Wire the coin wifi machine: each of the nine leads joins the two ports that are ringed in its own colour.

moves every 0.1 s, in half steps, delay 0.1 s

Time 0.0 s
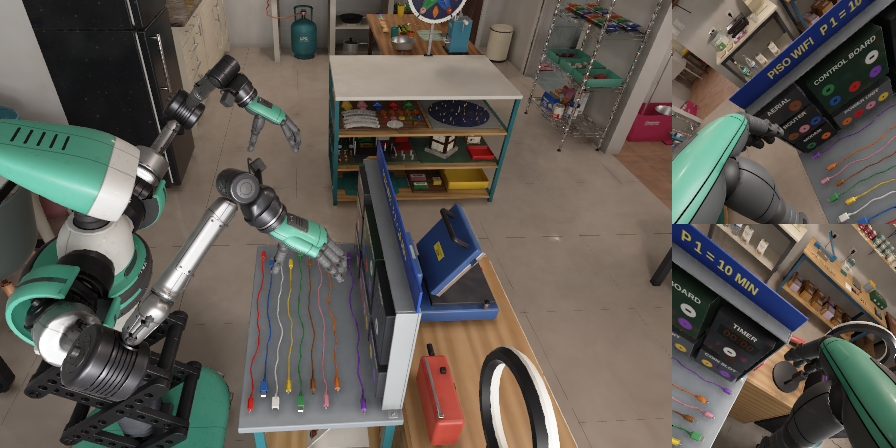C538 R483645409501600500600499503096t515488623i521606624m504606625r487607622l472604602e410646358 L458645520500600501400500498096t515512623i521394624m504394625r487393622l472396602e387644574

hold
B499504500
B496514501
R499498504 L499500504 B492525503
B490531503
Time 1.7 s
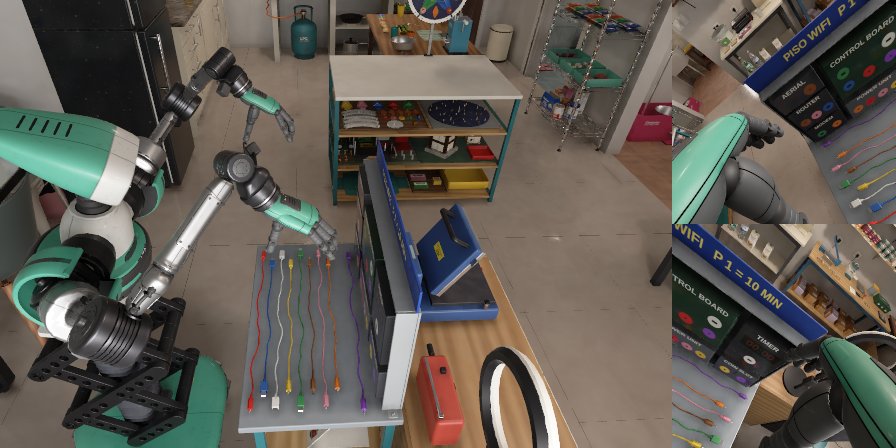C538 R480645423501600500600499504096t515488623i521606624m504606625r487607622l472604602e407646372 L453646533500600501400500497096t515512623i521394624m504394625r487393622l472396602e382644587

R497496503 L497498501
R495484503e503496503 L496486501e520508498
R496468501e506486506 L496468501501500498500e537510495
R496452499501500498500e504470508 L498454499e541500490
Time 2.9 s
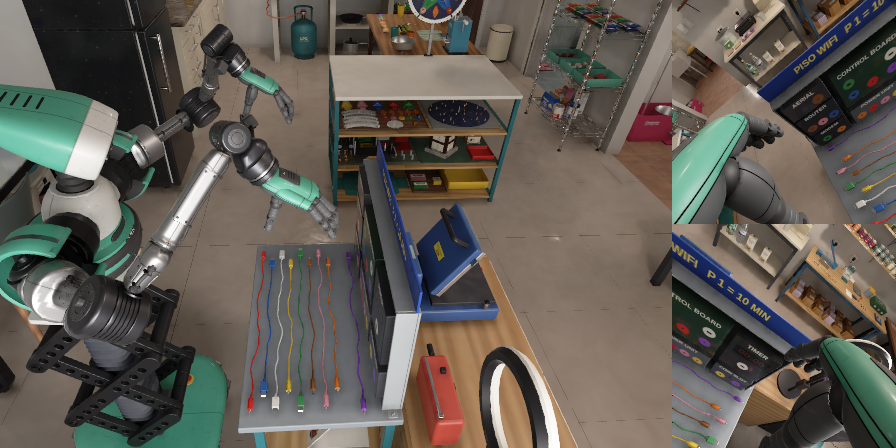C538 R480631423501600500600499504096t515488623i521606624m504606625r487607622l472604602e408636375 L453632534500600501400500497096t515512623i521394624m504394625r487393622l472396602e396646581

hold
hold
Li498500500m500512501r500507501l500501500
Li496500500m500543488r500533498l502518507
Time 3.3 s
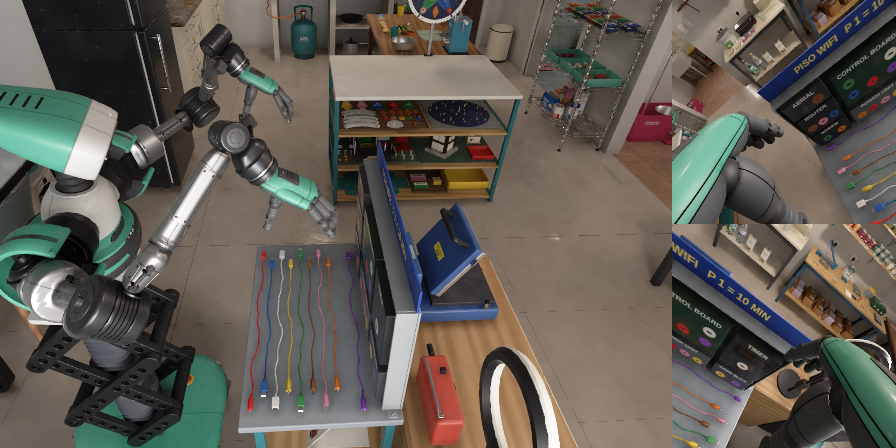C538 R479631423501600500600499504096t515488623i521606624m504606625r487607622l472604602e408636375 L453632534500600501400500497096t515512623i521394624m504396626r488395622l472396602e396646581

L500500500i495500500m501558464r502561474l505549500
Lm502544455r502555453l507562474
Li498500500m502520466r504530452l505543455
Lm501505485r502505472l503515461
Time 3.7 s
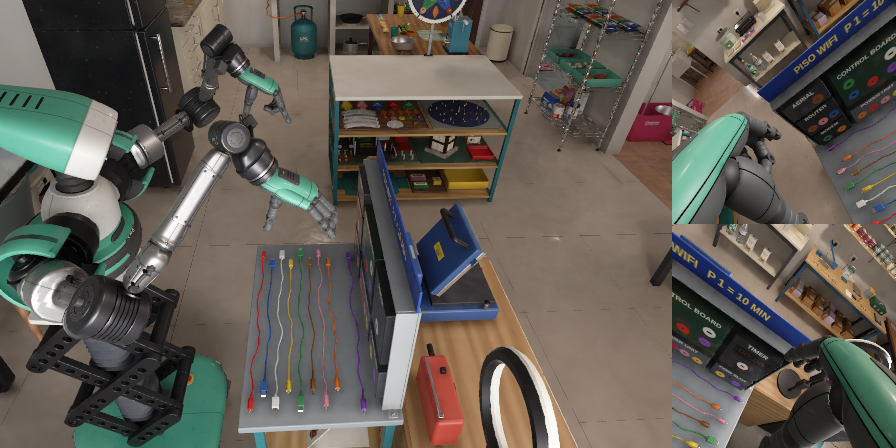C538 R479631423501600500600499504096t515488623i521606624m504606625r487607622l472604602e408636375 L453632534500600501400500497072t515512623i516396624m506455582r490459579l478461581e396646581

R500500500 Lm500502493r500501488l501500480
Lm500500495r500500495
Rm500499500 Ll501500496
Ri498500500m500488501r500494501l500499500 Ll500500498
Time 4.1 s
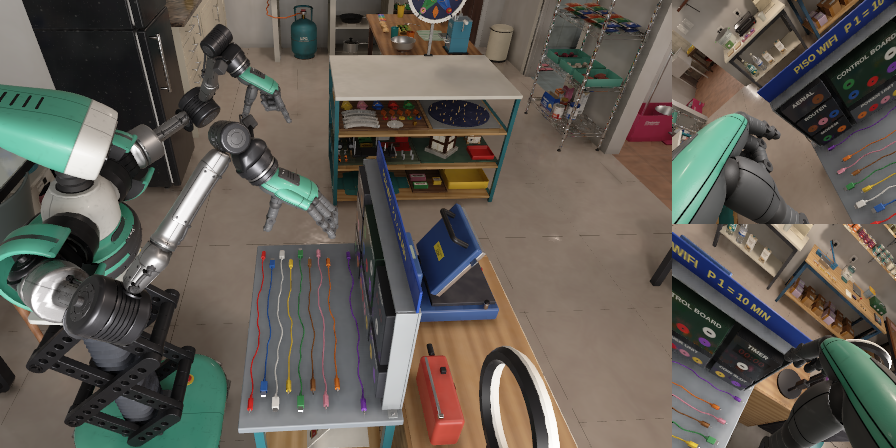C538 R480631423501600500600499504096t515488623i521606624m504606625r487607622l472604602e408636375 L453632534500600501400500497072t515512623i515394624m506456575r490460567l479461561e396646581

Ri496500500m500457488r500467498l502482507
Ri495500500m501442464r502438474l505451500
Rm502456455r502445453l507438474
Ri498500500m502480465r503470452l505457455
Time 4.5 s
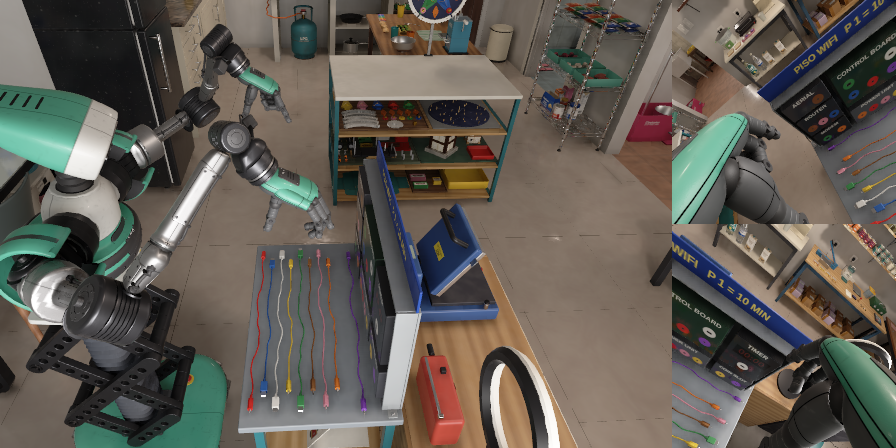C538 R479631423501600500600499504074t515488623i516605624m505548593r489546597l476554602e408636375 L453632534500600501400500497072t515512623i515394624m506456574r490460567l479461560e396646581

Rm501495485r501493472l503484459
Rm501498493r500499491l500499479
Rm500500496r500500498l501500494
Rr500500498l501500498
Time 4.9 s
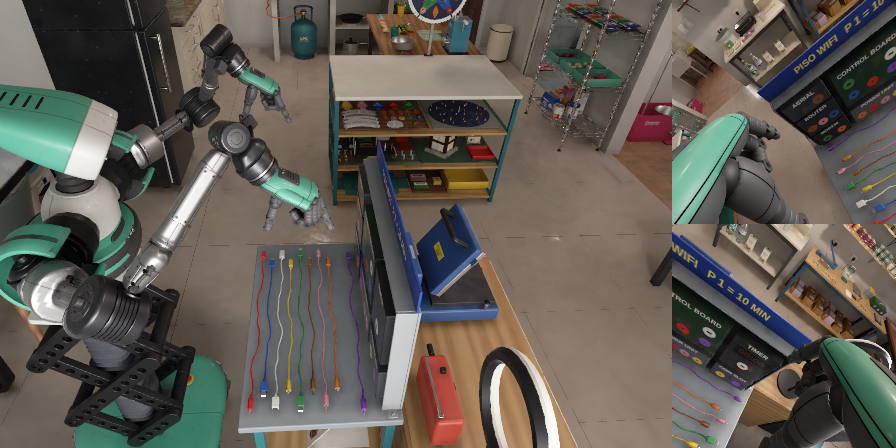C538 R479631423501600500600499504072t515488623i515605624m506543576r490540570l478538561e408636375 L453632534500600501400500497072t515512623i515394624m506456574r490460567l479461560e396646581

R501500503502500501500
R501504509506502500500m500500499r500500498
R503508516510504501500r500500498
R506512521515504501500
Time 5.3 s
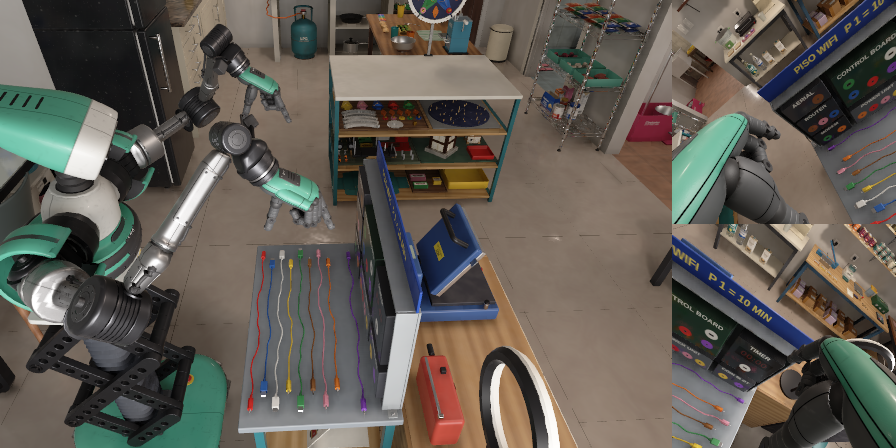C538 R480632425500600504600500503072t515488623i515605624m506544574r490540568l479539560e408637375 L453632534500600501400500497072t515512623i515394624m506456574r490460567l479461560e396646581

R508516528521504500500
R508520532527506502500r500501499e497512491
R507520538532510504500e497512491
R506522546536512505500e499516491
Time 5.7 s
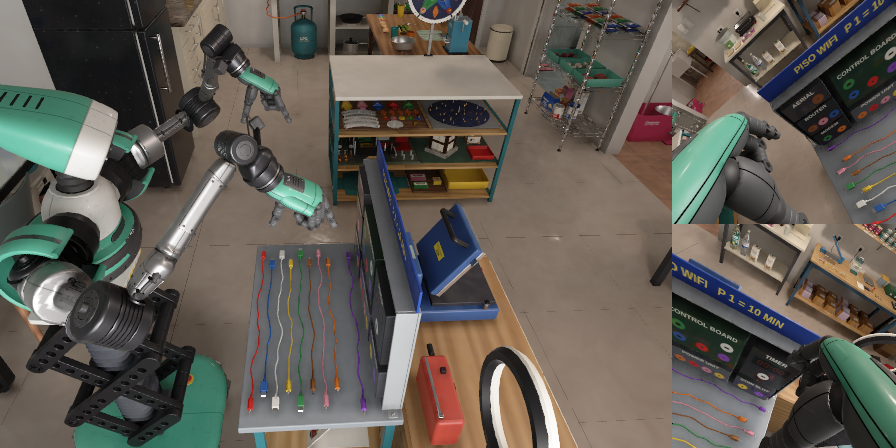C538 R481636433499597523600501498072t515488623i515605624m506544574r490540567l479539560e408640374 L453632534500600501400500497072t515512623i515394624m506456574r490460567l479461560e397646581

R504524552541512509500e502522492
R503524556546514513500e499526489
R500524557551516517500e501528490
R499522561556518521500e498528487
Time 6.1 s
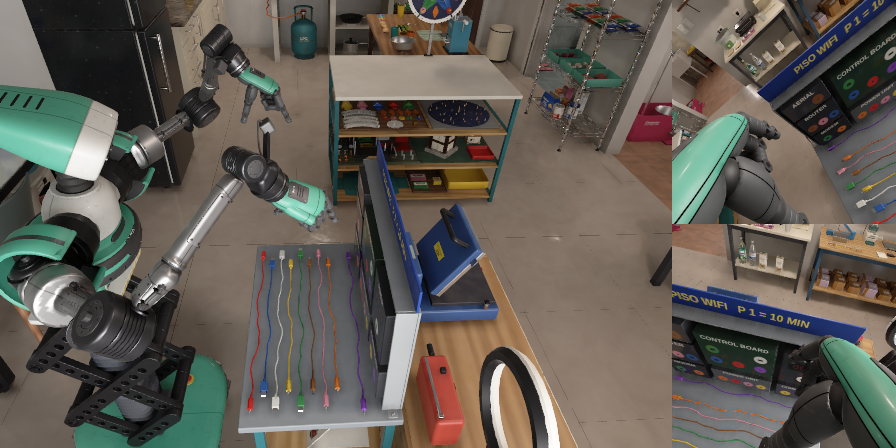C538 R482641446494584553599513490072t515488623i515605624m506544574r490540567l479539560e409645372 L453632534500600501400500497072t515512623i515394624m506456574r490460567l479461560e397646581

R497520562561520526500e496528486
R493516559565524534500e494528485
R492514558569526541500e494530485
R491510554571526548500e492532485
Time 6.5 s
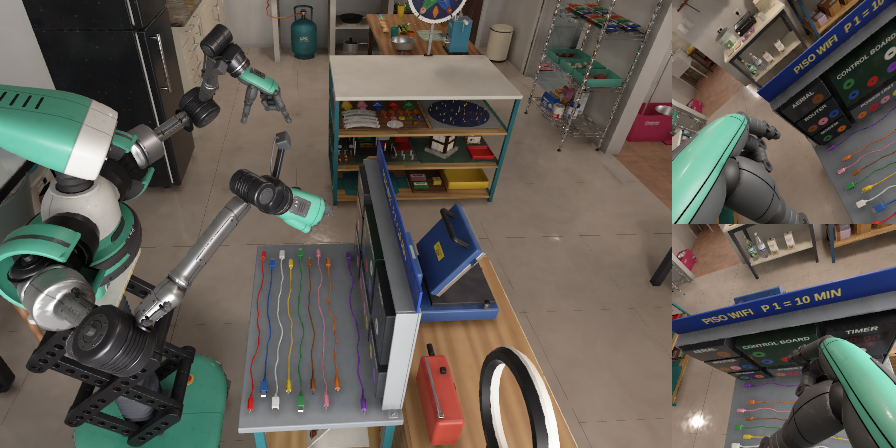C538 R480643460490549587590542487072t515488623i515605624m506544574r490540567l479539560e408650369 L453632534500600501400500497072t515512623i515394624m506456574r490460567l479461560e396645581

R491510547574528556500e492536485
R493506540576528563500e490538484
R496506530576528571500e492538487
R499508523577528580500e488536486
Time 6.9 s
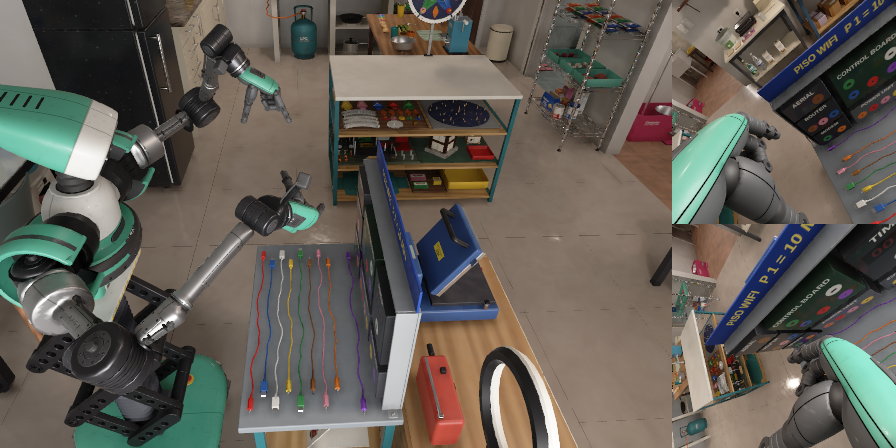C538 R479642470500493600560580506072t515488623i515606624m506544574r490540567l479539560e406658366 L453632534500600501400500497072t515512623i515394624m506456574r490460567l479461560e397646581

R504512514577530586500
R507516504577528592500
R511526493580528598500
R513534485580526602500
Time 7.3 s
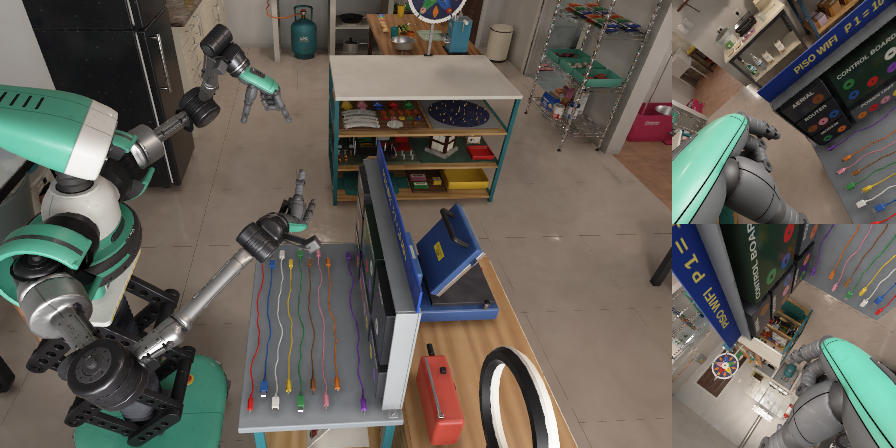C538 R482644470540453579505587549072t515488623i515606624m506544574r490540567l479539560e403665363 L453632534500600501400500497072t515512623i515394624m506456574r490460567l479461560e396646581

R515544480582526604500
R517554474581526606500
R514568469582526609500
R511578468584526610500
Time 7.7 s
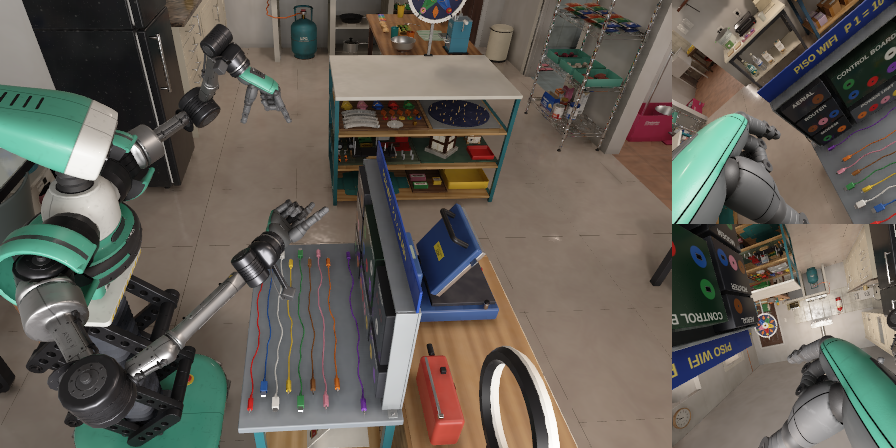C538 R488656463586469541468530590072t515488623i515606624m506544574r490540567l479539560e398671360 L453632534500600501400500497072t515512623i515394624m506456574r490460567l479461560e396646581

R505586464587528608500
R504594461590534605500e476530490
R501602458590542603500e480522491
R500600456585550593500e487518496
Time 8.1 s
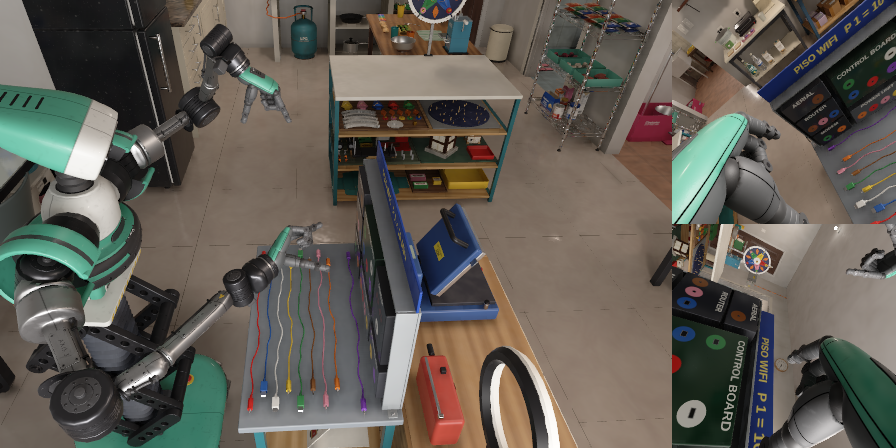C538 R490678454595527516499451587072t515488623i515606624m506544574r490540567l479539560e393677357 L453632534500600501400500497072t515512623i515394624m506456574r490460567l479461560e396646581

R500598454571554580500e496516501
R502584456552556561500e504512506
R503572459531556548500e517508514
R503556459511554537500e525504519
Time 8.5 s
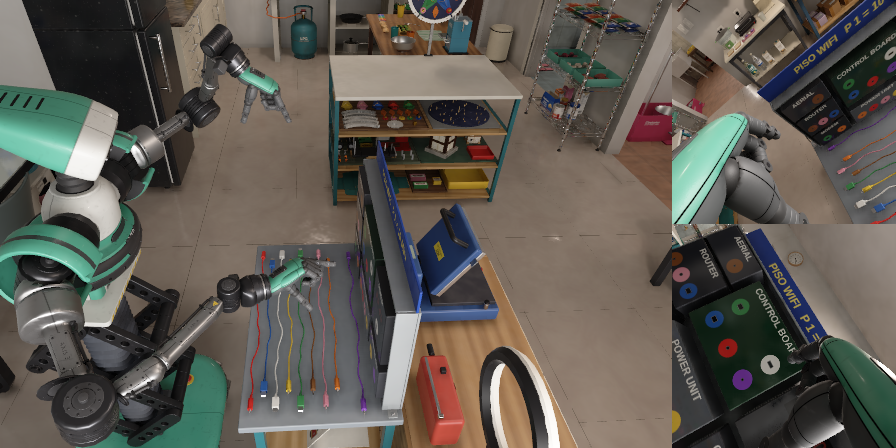C538 R489699444575567501557435551072t515488623i515606624m506544574r490540567l479539560e393680358 L453632534500600501400500497072t515512623i515394624m506456574r490460567l479461560e397646581

R500546462496548530500e532502523
R495536465485542527500e536498526
R490526467477538524500e537496529
R485518470474534523500e536492531
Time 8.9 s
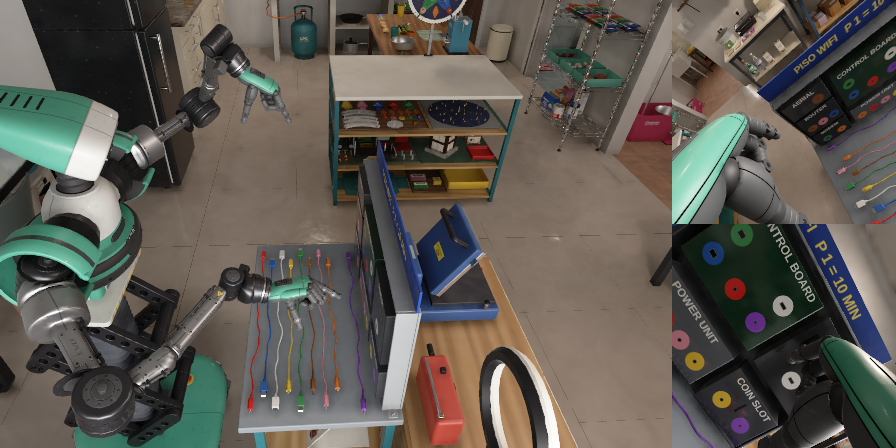C538 R487708435555579475582453532072t515488623i515606624m506544574r490540567l479539560e400680363 L453632534500600501400500497072t515512623i515394624m506456574r490460567l479461560e397646581

R480514472472530522500e536492531
R476508475472526522500e534490530
R471506478471524524500e531488527
R469498479472522522500e529488528
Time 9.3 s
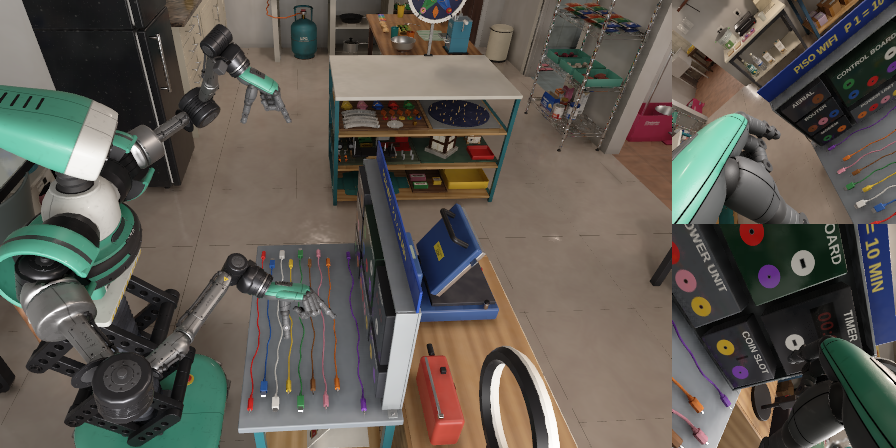C538 R481711428534579450594473521072t515488623i515606624m506544574r490540567l479539560e406678369 L453632534500600501400500497072t515512623i515394624m506456574r490460567l479461560e397646581

R468496481474520521500e525488525
R470494484477518518500e522490522
R471492486478514516500e518490521
R473490487480512515500e515490518
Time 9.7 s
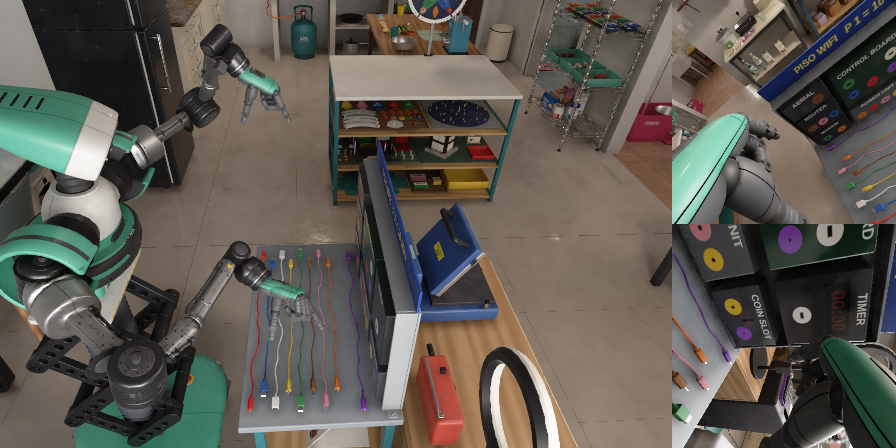C538 R474710424516572433599489512072t515488623i515606624m506544574r490540567l479539560e411676373 L453632534500600501400500497072t515512623i515394624m506456574r490460567l479461560e397646581

R476490490483510513500
R479492493486510512500
R483492494489508509500
R489494496492504506500
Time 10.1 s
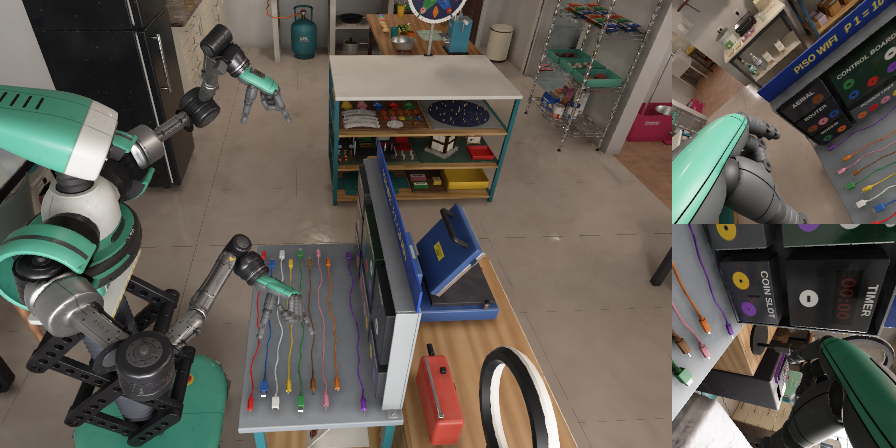C538 R469708422506566425600498506072t515488623i515606624m506544574r490540567l479539560e413674376 L453632534500600501400500497072t515512623i515394624m506456574r490460567l479461560e397646581

R492496498497502503500
R496498499499502502500
hold
hold
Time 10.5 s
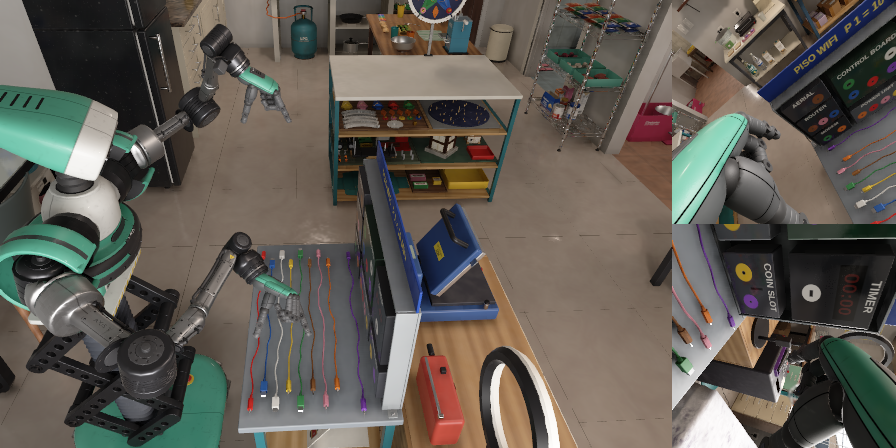C538 R468708421504565424600500505072t515488623i515606624m506544574r490540567l479539560e413674377 L453632534500600501400500497072t515512623i515394624m506456574r490460567l479461560e397646581

R500510500t500501500i500499500 L503526497504500501500t500499500i500501500e488502511
R500520500t500506502i500494502 L506556496510500501500t500494502i500506502e474502523
R500528500t500512501i500489501 L510582495515500501500t500488501i500511501e463502530
R499530502t500515501i500485501 L511594493517500499500t500485501i500515501e471508524
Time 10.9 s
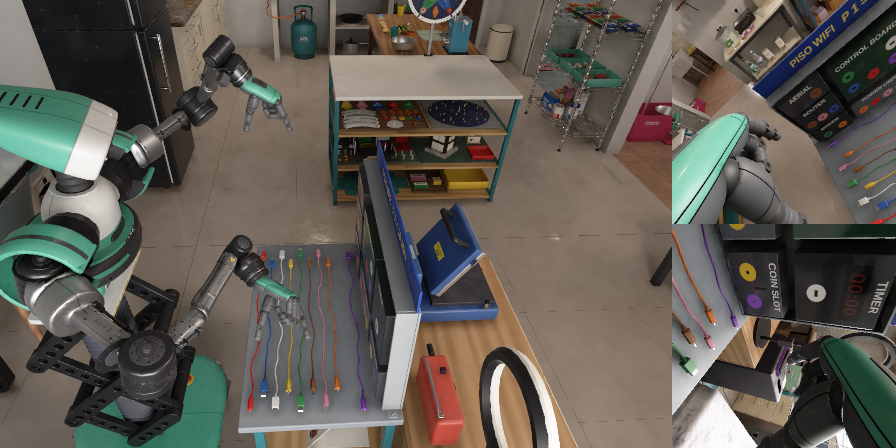C538 R468711421504565424600500505063t515493625i515599626m506544574r490540567l479539560e413675377 L454642533500600507400500497063t515507625i515401626m506456574r490460567l479461560e392646585

R499536502i500488500 L513604494521500500500i500512500e489522513
R502538501t500510500i500490500 L513604492521500500500t500490500i500511500e499524508
R501544498t500512500i500488500 L514606490523500501500t500488500i500512500
R500544500t500513500i500489500 L514606490523500501500t500487500i500511500
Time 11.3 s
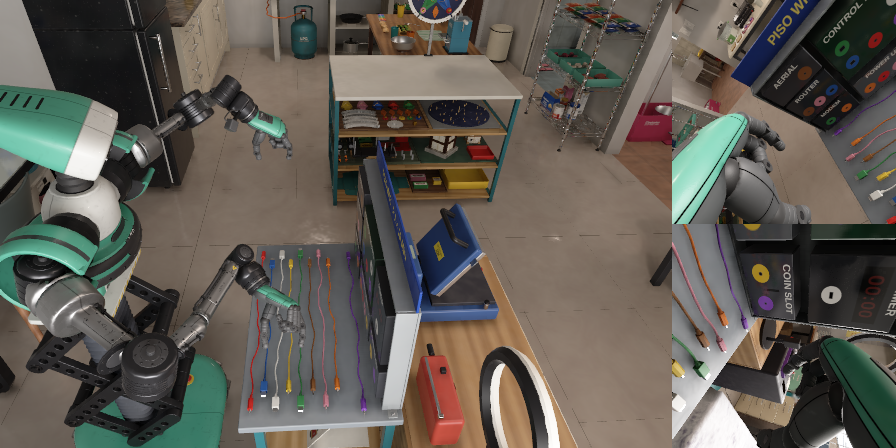C538 R468720422503565424600500505040t515509625i516583626m506544574r490540567l479539560e413679377 L457665532499597523400500497039t515491625i516417626m506456574r490460567l479461560e391651587

R500544500498500499500t500510500i500489500e500512506 L511606491525500502500t500490500i500512500
R500546500t500509500i500488500e499512508 L511606493525500500500t500491500i500512500
R500546500t500508500i500488500e498514506 L511606491525500500500t500492500i500511500
R499546502t500510500i500494500 L511606491525500500500t500490500i500506500
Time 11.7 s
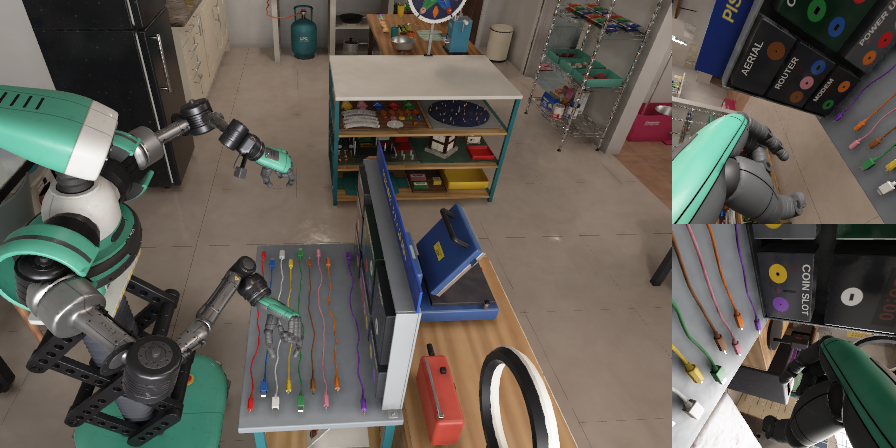C538 R468730422504564423600500504020t515521625i516568626m506543574r490540567l479539560e413682379 L459687531498592540400500497020t515479625i516432626m506456574r490460567l479461560e395657585

R500544500t500501499i500497499 L509608492525500502500t500498499i500504499r500500499
R500540500t500505498i500492498m500500499r500500498l500501499 L508606494525500500500t500494498i500509498m500500498r500500498l500500499
R500538500t500503500i500499500m500500501r500500499l500501500 L508608494525500500500t500497500i500501500m500501500r500500499l501500500e528536473
R500536500t500505500i500497500m500500499 L506608494523500499500t500496500i500502500m500500499e530534468
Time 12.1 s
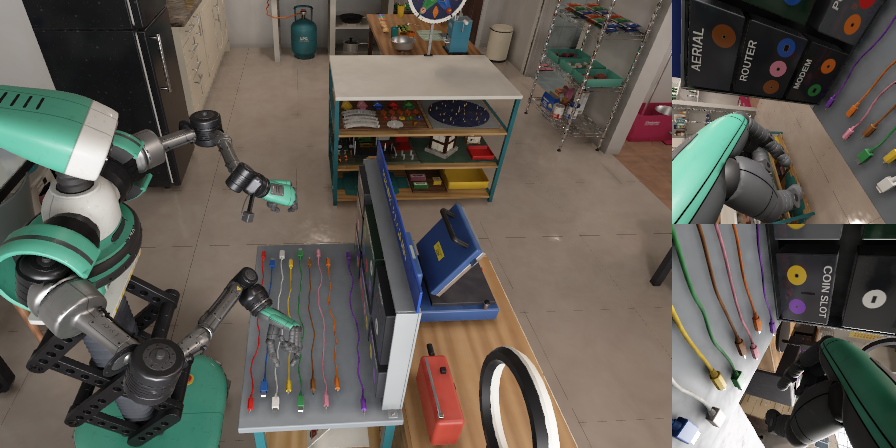C538 R469739422503564423600500504011t515527624i516562625m506543574r490540565l479539559e412686380 L461710530498583556400500496009t515472624i516439625m506457573r490460565l479461559e401665580

R500534500t501508499i501495499m500500497r500500498l500500498 L506606496523500501500t501492499i501505499m500500498r500500498l500500498e528536465
R498532499t500499500i500501500m500500501r500500501l500499500 L504606495523500501500t500501500i500499500m500500501r500500501l500500501e528542461
R500528500t499498501i499504501m500500502r500500501 L504604495521500500500t499502501i499496501l500500501e526542460
R500526500t499497501i499505501m500500502l500500501 L503600497519500500500m500500502e522544459
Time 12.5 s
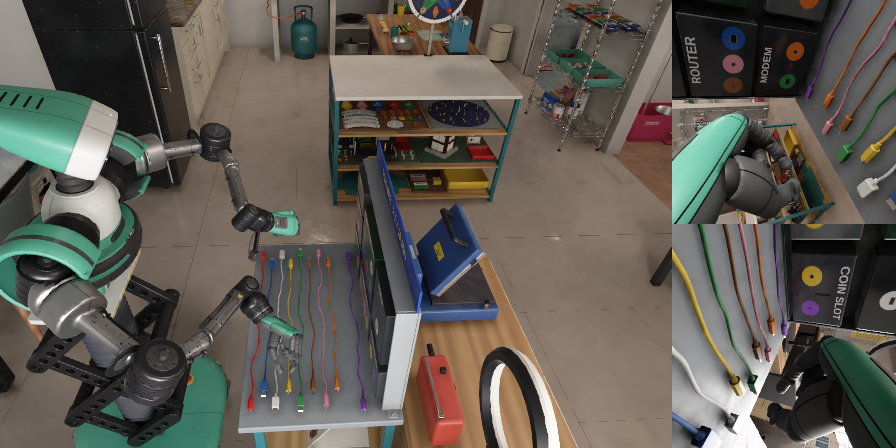C538 R469746422504564423600500505009t515530624i516563625m506543574r490540566l479539559e412689382 L462732529497572569400499496008t515470624i516438625m506457574r490460566l479461559e407673571

R500522500 L503588499515500499500e516540463
R498518499 L503572499513502500500
R498518499 L501558498509502499500
R500514500 L501544498504500499500
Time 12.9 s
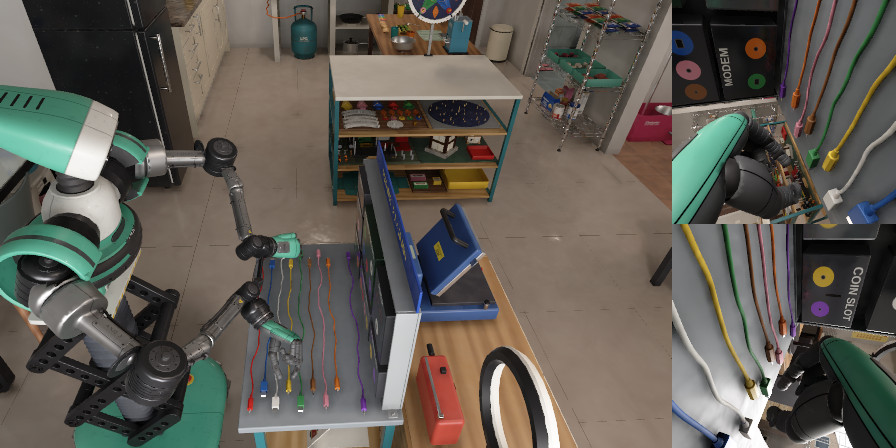C538 R469750422503564423600500504010t515529624i515564625m506543574r490540566l478539559e411691383 L463748529497565576400500496010t515472625i515436626m506457574r490460566l479461560e410681564

R499508502 L500524500
hold
hold
hold
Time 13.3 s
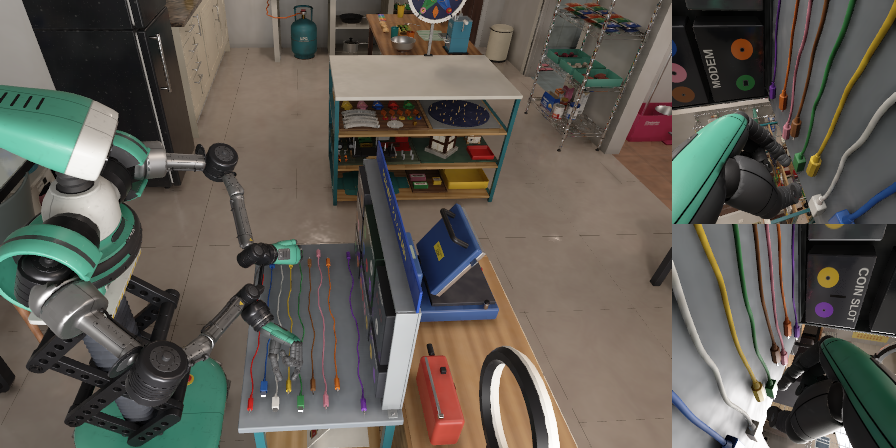C538 R468751422504564423600500505010t515529624i515564625m506543574r490540566l478539559e411691383 L463751529497565576400500496010t515472625i515436626m506457574r490460566l479461560e410683563

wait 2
R503508497 L500510494
R506516494503498499500 L501520490
R504524495 L502526492
R501526496 L501526496
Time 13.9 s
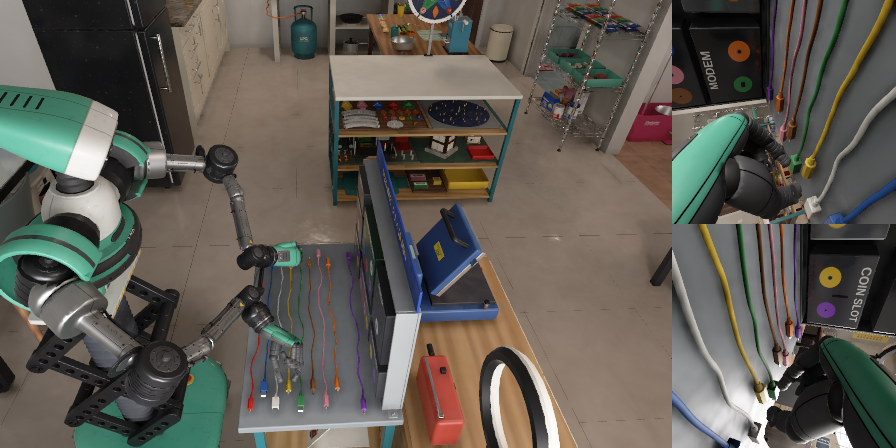C538 R469754421504565424600499505010t515529624i515564625m506543574r490540566l478539559e411692383 L463754528497565576400500496010t515472625i515436626m506457574r490460566l479461560e410685561

R500524500 L499524497
R499518502 L500518500501502498500
R499512502 L499512502
R498508499 L500508500500500500500
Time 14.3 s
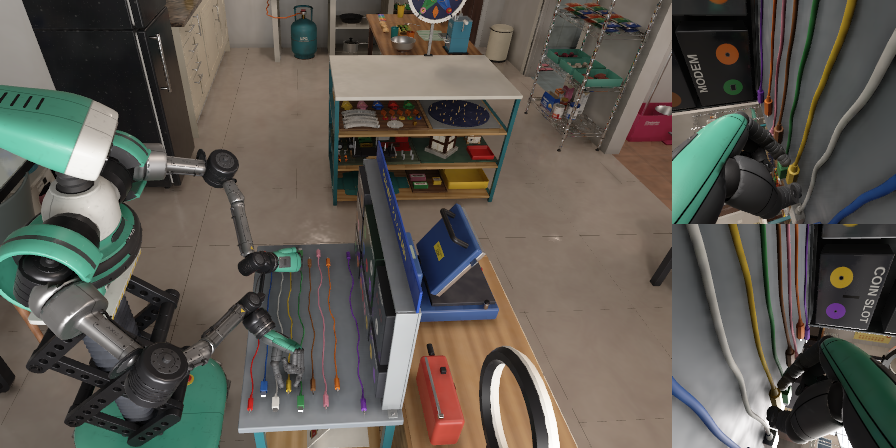C538 R470758421505565424600499505010t514529624i515564625m506543574r490540566l478539559e410694384 L464759528498564576400500496010t515472625i515436626m506457574r490460566l479461560e410687560

R498506499
Rt501500500 Lt501499500
hold
Rt502500500 Lt502499499
Rt501503500i500498500 Lt502495500i501504500
R500504500t501505500i500496500 Lt501494500i501506500
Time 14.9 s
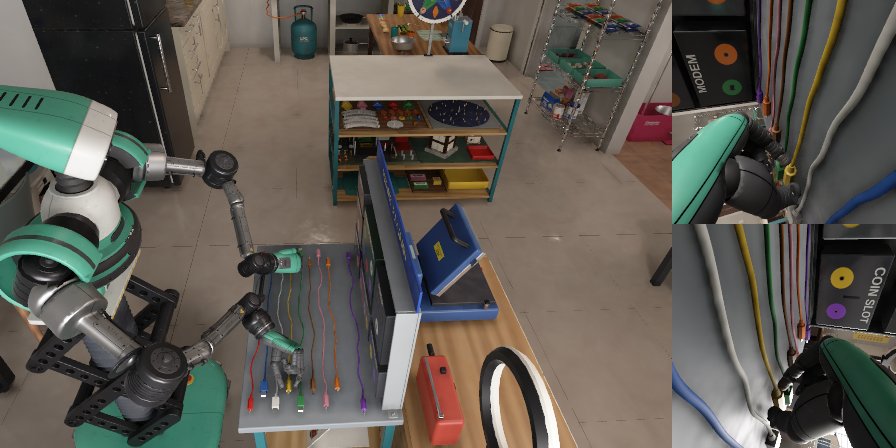C538 R469758421505565424600499505010t514529624i515564625m506543574r490540566l478539559e410694384 L463759528497564577400501496009t514470624i515436626m506457574r490460566l479461560e410687560

R500502500 Li501507500
Rt501505500i501495500 Lt501494499i501508499
R499502497t501504500i501494500 L497504501t500494500i501509499
Rt501504500i501493500 Lt500497500i501510499
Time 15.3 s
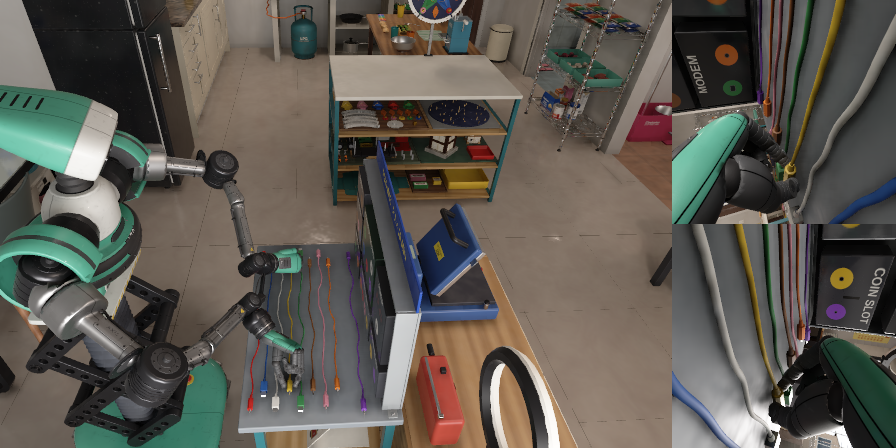C538 R470758421505565424600499505003t515535624i515562626m506543574r490540566l478539559e410694384 L464759528498564577400501496002t515465625i515439627m506457574r490460566l479461560e410687560

Ri501492499 Lt501497498i502509497m500500499r500500499
Rt500504499i501493498 Lt502492497i503513495m500500497r500500497l500500498
Rt501509497i502489496m500500497r500500497l501500498 Lt502486495i503517493
Rt502514495i503485494 Li502516494m500500497r500500497l501500497
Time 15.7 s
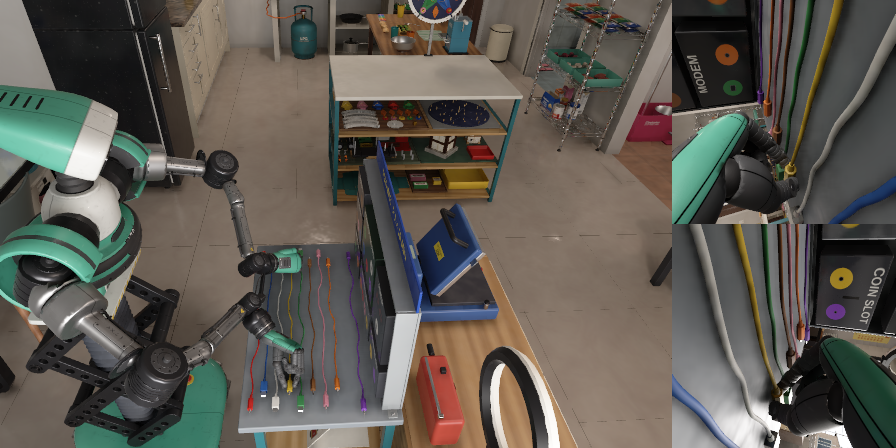C538 R470758421505565424600499506002t515535625i515560626m506543574r490540566l478539559e410694384 L464759528498564577400501496001t515465624i516441626m506457572r490460564l479461558e410687560

Rt501513495m500500497r500500497l501501497 Lm500500497r500500497
R498500499t501515495i503482494m500500497r500500497 L498500499t502485495i503518494m500500497r500500497l501499497
R500484500500498500500t502517494i504479493m500500497r500500497l501500498e504486495 L499484497500502500500t502482493i504520492m500500497r500500497e503486503
R502466501500496500500t502518493i503479492m500500497r500500497l500500498 L501462496500506500500i504521492m500500497r500500497l500500498
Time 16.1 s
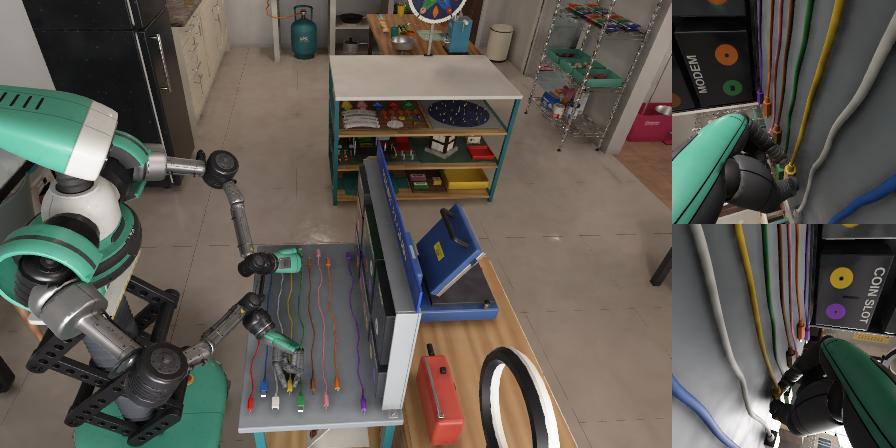C538 R470757421505565424600499506000t515536624i517559626m506544570r490540562l479540556e411693383 L464758528498564577400501497001t515464624i516441626m506456569r490460561l479460555e410686560

R504456501500486500500t501514496i501485495m500500497r500500497l500500498 L502444488500516500500t501487496i502515495m500500497l500500498
R503458503500474500500t502509498i500490497m500500497l500500498 L503442478500526500500t501492498i500510497m500500497r500499497l500500498
R507462504500466500500t502509497m500500497r500501497l500501498 L508450463500532500500m500500497l500499498
R511468506500464500500t502510497m500500497l500501498 L510464451502534501500t502491497l500499498
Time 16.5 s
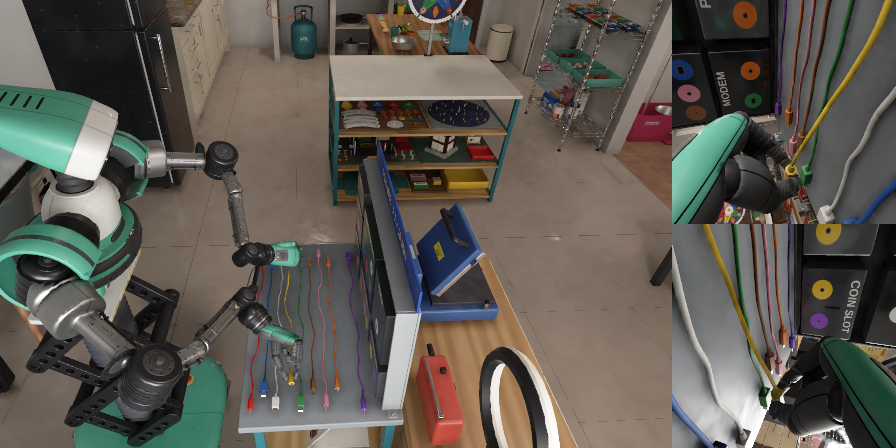C538 R471748422518565426597499522002t515535625i516559626m507544566r490540559l479540553e409687377 L465747523511564576401501514002t515465625i516441626m506456565r490459557l479460553e410680564

R518478508500464500500 L512478445502536501500m500499498r499499499e510478495
R522488509500464500500 L514486444500536500500e509480492
R526492511500464500500m500501499r500501499l500501499 L514490446500536500500e506484496
R525492512500464500500t502512496i502488496m500501499 L511490447500536500500r500498499l500499500e505486497
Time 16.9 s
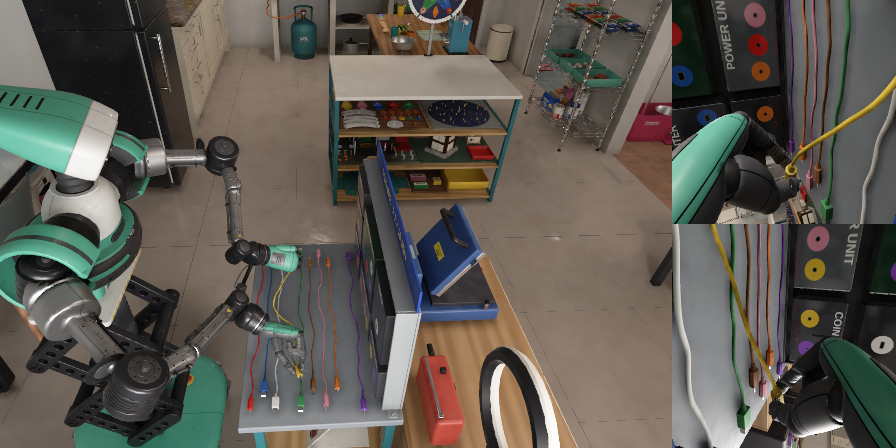C538 R477745424537564433588499547002t515535625i516559626m507544564r490541557l478541552e406683371 L469743511531564571408501539002t515465624i516441626m506455563r490458557l478459551e412676562

R524496510500464500500t502514496i502486495r500501499 L510494449499536502500t502489497i501511496
R526494511502464501500t502516495i503485494r499502499 L514492450498536499500t502490497i501510496
R526494511502464501500t502517494i503483494e486478479 L514494450498538499500t502489497
R525496508500464500500t502519493i503482493e489478482 L512494449500538500500
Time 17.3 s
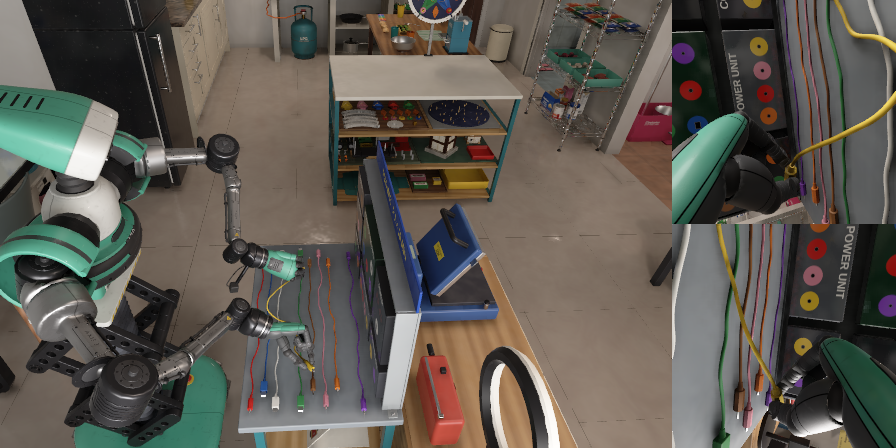C538 R483744427553564445573499569001t515536625i517559626m507545563r490543556l478542551e404679367 L472742500548564560422501562002t515465624i516442626m506455563r490457556l478458551e413674562

R525498508500464500500t502520492i502481492e489482484 L512494451499536502500t502487496i502512496
R527496509502464501500i503480492e490486486 L512494451499536502500t501486495i502514495
R527496509502464501500t503519493e491484489 L514492450500536500500t502484495i503516495
R527498509500464500500 L514494450500536500500t502482494i503518494
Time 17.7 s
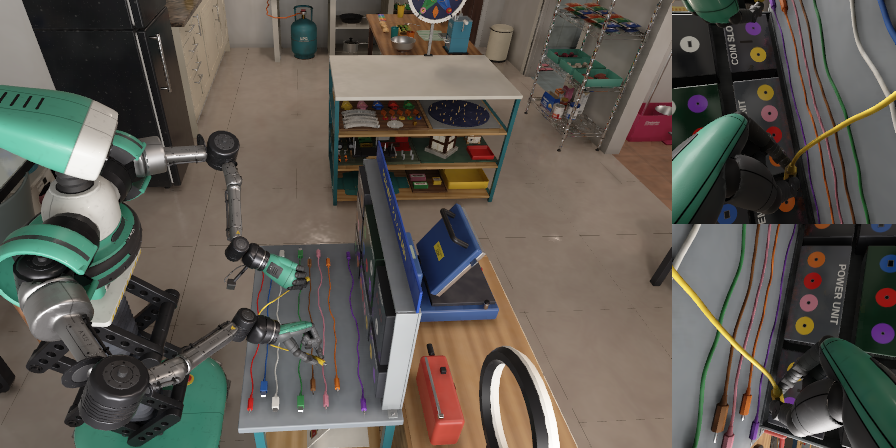C538 R489743430566564460552499585001t515536624i516559626m507545563r490543556l478542551e402676364 L475740488562564546441500581001t515465624i516441626m506455563r490457556l478458551e414671561

R528496511500462500500 L516494451498536499500t502481493i503520493
R529496509500462500500 L516496451497536501500i502520492
R529496507502464501500 L517494449499536502500e508484488
R532498506502464501500 L519494447500538500500e510482482
